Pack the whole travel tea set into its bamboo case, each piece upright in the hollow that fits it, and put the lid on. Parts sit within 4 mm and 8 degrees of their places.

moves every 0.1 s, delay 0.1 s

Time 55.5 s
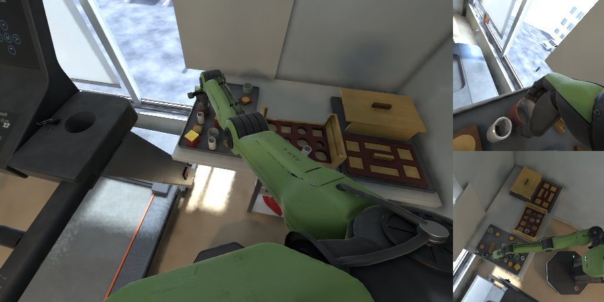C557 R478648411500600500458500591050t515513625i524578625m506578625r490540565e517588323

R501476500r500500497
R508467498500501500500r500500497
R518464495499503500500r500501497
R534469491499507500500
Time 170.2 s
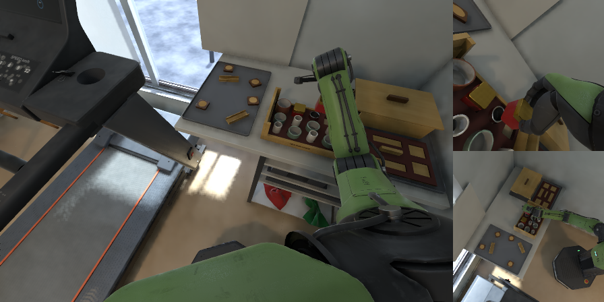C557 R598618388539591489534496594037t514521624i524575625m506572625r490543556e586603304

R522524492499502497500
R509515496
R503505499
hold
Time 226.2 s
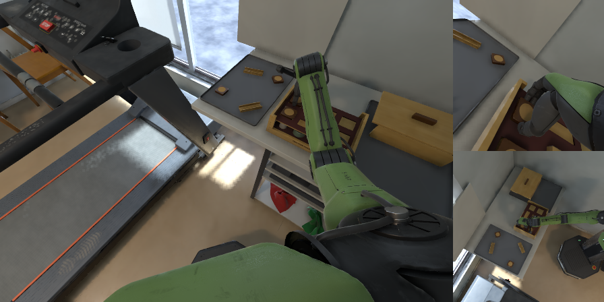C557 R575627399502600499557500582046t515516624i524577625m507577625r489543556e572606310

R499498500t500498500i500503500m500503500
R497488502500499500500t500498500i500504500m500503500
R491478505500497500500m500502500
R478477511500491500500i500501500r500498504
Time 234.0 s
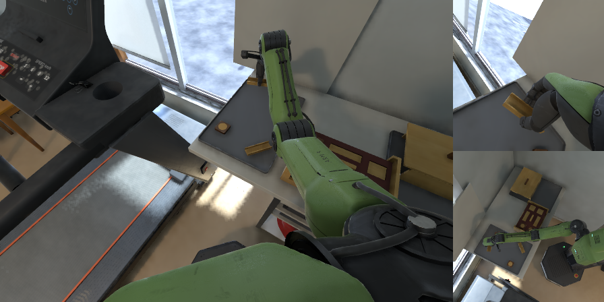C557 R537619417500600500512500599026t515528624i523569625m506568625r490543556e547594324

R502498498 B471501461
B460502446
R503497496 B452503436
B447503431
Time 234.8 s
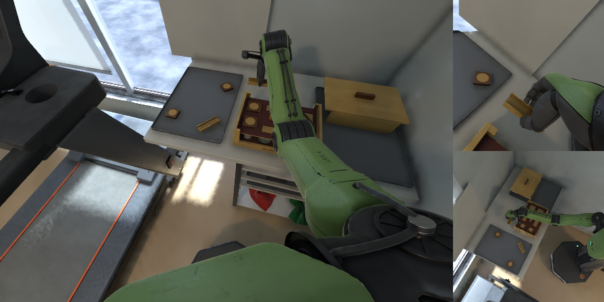C557 R538619417501600500512500599026t515528624i523569625m506568625r490543556e547595324

B472501464
R497501502 B485501481
hold
R498502503
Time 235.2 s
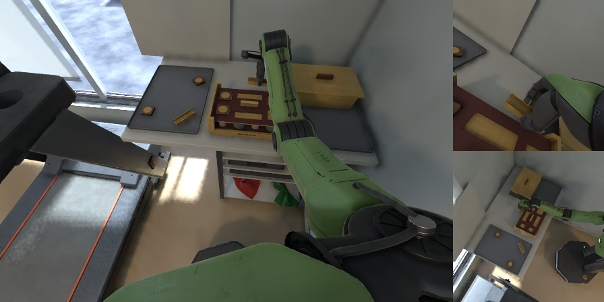C557 R537619418500600500512500599026t515528624i523569625m506568625r490543556e546595325

hold
R500499499
hold
hold
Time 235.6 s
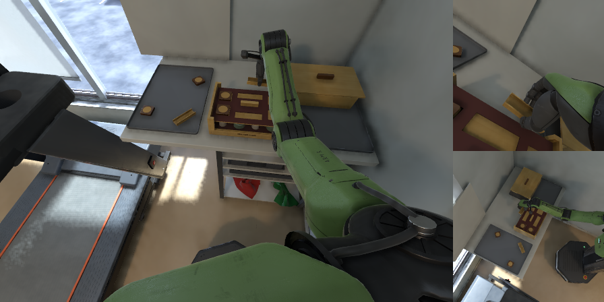C557 R537619417500600500512500599026t515528624i523569625m506568625r490543556e547594324

hold
R496498496500499500500
R491496490501498500500
R484502483500496500500
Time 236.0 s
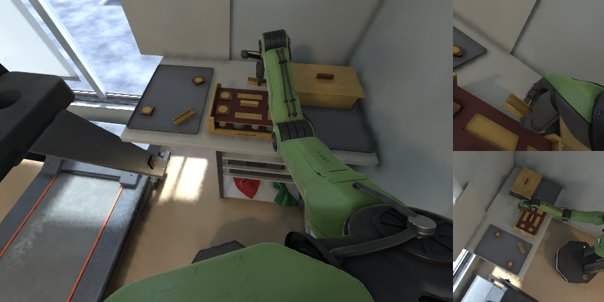C557 R537619417500600500512500599026t515528624i523569625m506568625r490543556e546595324

R480511479499495500500
R481515479499495500500
R485514482500495500500
R491508490
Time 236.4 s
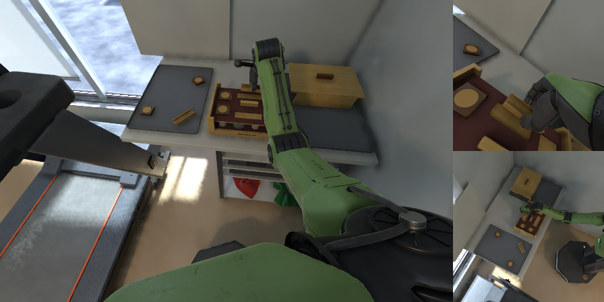C557 R530622409501600500505500600026t515528624i523569625m506568625r490543556e544602319

R496503496
hold
hold
hold
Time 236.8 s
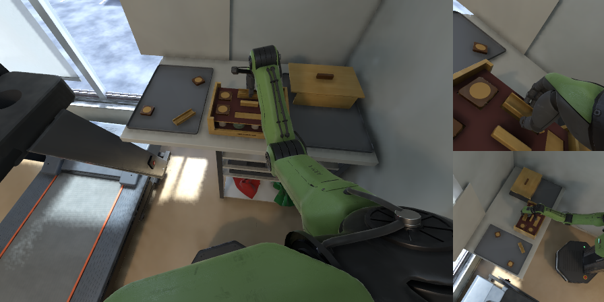C557 R528624406501600500503500600026t515528624i523569625m506568625r490543556e544605316

hold
R500501499500499499500t502511498m500494498
R500502498
R500502498
R500502500
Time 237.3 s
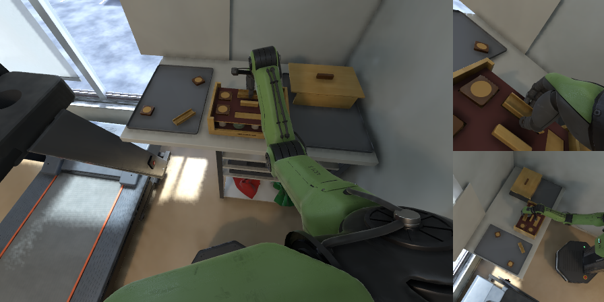C557 R528625406501600500502500600026t515527625i523569625m506567625r490543556e544606316

R500503502
R500505502
R499504501
R497502500
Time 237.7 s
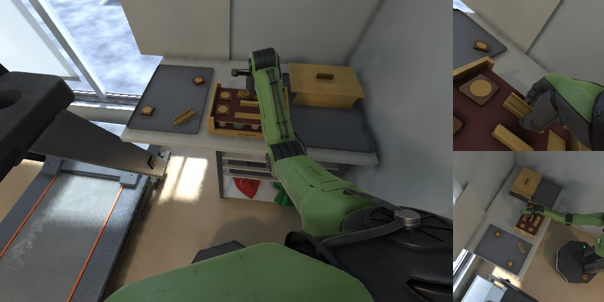C557 R528626406501600500502500600026t515527625i523568625m506567625r490543556e544606316

R498501500500500500500
hold
R500501500
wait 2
Rt500506498i500497499m500497499
Rt500499500i500499500m500499500
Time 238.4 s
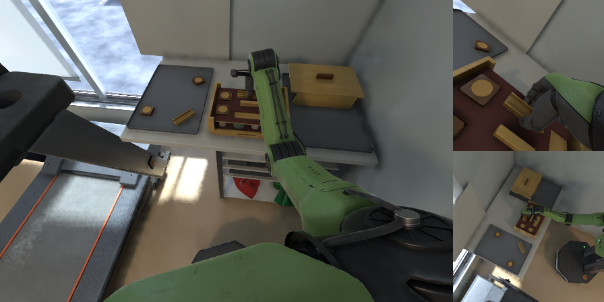C557 R527627406501600500502500600026t515527625i523568625m506567625r490543556e543606316

Rt500498500i500502500m500502500
R500498500t500497500i500503500m500503500
R497490499500499500500t500498500
R490480498501497500500t500498500i500501500m500501500
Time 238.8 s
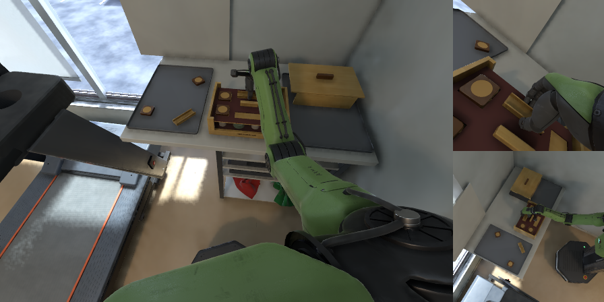C557 R527627406501600500502500600030t515525625i523570625m506569625r490543556e543606316

R475477495500493500500i500499500r500498505
R460481492499488500500t500496500i500502500m500504500r500499505
R445489490499483501500r500499505
R435496488499480501500r500499505
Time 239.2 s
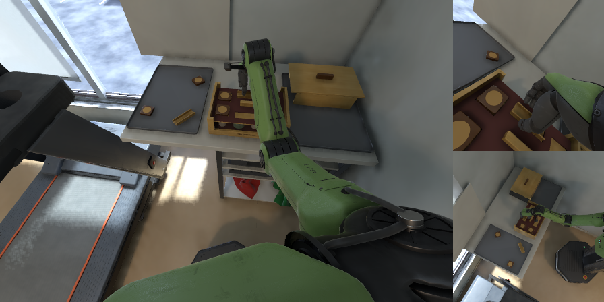C557 R518619404501600500492500600034t515522624i523571625m506571625r490542560e538604317

R431500487499479501500i500501501r500499505
R431500487500479501500r500499504
R431501486500480501500
R432503485500481501500
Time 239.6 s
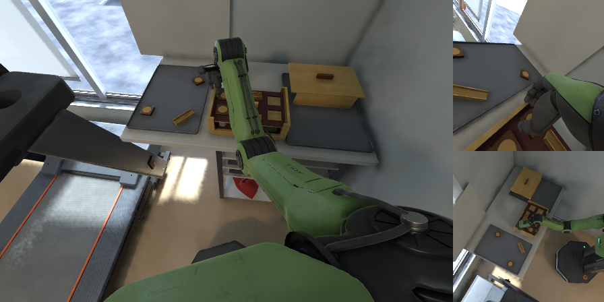C557 R491618399500600499463501593039t515520624i523574626m506574625r490541565e522601316

R437508485501483501500
R446516487501486502500
R463526490501491501500
R480534494500495500500
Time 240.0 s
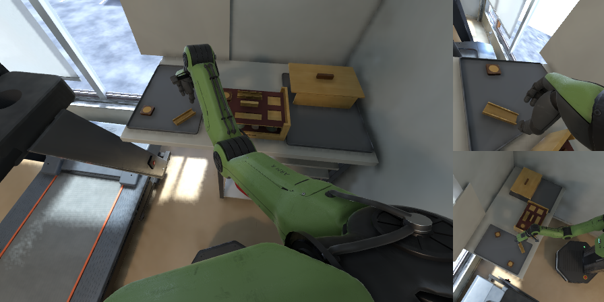C557 R465621393499600500441500581039t515520624i523574626m506574625r490540566e509597312

R492538497
R497534499
R499521499
hold
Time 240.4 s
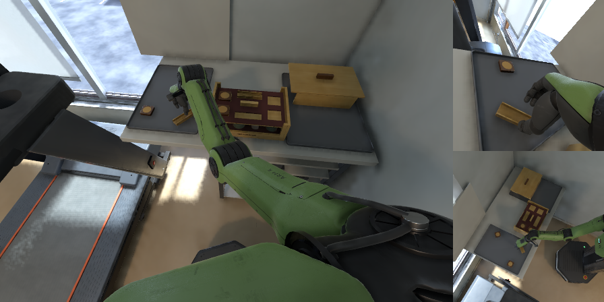C557 R459636391500600499438500578039t515520624i523574626m506574625r490540566e508600309

hold
hold
R500504500
R500508500
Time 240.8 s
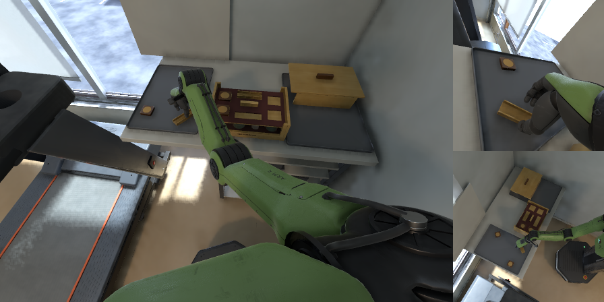C557 R459638391499600500438500578039t515520624i523574626m506574625r490540566e508600309

R500510499
R500509500t500505500i500495500m500496501
R500509500i500494500
R500508500t500505500i500494500m500495500
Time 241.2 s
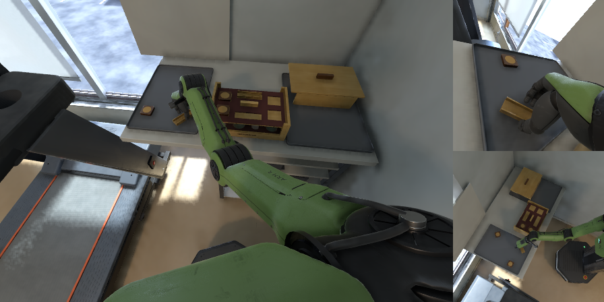C557 R459642391500600500438500578034t515522624i523571626m506572626r490540566e508601309

R500506500t500504500i500493500m500494500
R500503500t500504500i500493500m500494500
Rt500502499i500498499m500499499
Rt501508498i500497498m500498498r500500498
Rt501514497i499495498m500496498r500500497
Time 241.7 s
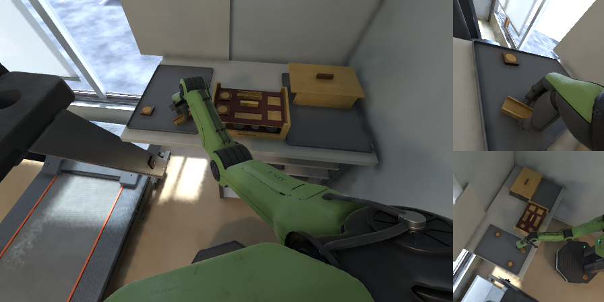C557 R459644391500600500438500578027t515524625i524565626m506567626r490540566e508601309

Ri499494498m500495498r500500497
R500499500t501513497i499493498m500494498r500500497
R500493500r500500497
R500486501r500500497
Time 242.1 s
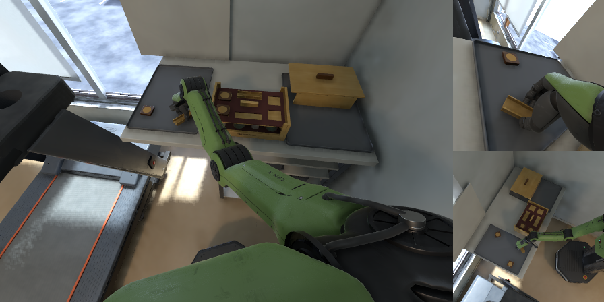C557 R459644391500600500438500578026t515526624i524566625m507568625r490540563e508601309

R500481501t501513497r500500497
R500482500
R499488499r500501497
hold
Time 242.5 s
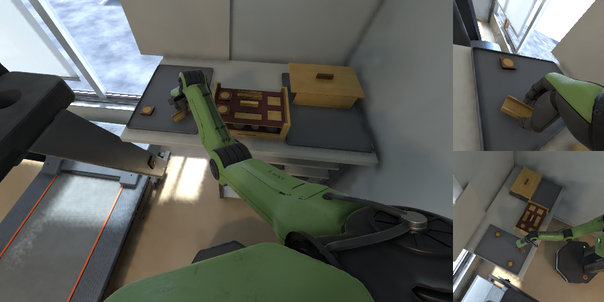C557 R459637391499600500438500578026t515526624i524566625m507567625r490540559e508600309

hold
Rr500501499
B500500501
R500500500 B500500511
B500500529
